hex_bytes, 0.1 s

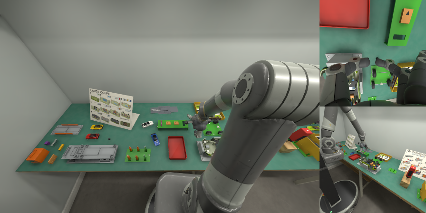R 264 696 440, 2 99 16, -1 -16 99, 12, tips 0 -19 158, 30 123 158, 0 17 160, -30 125 157. Base. Camera 812, 0 71 70, 100 0 0

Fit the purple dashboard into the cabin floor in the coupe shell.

8D38468078087CA94CEB0800800800800800800800800800800800800800800800
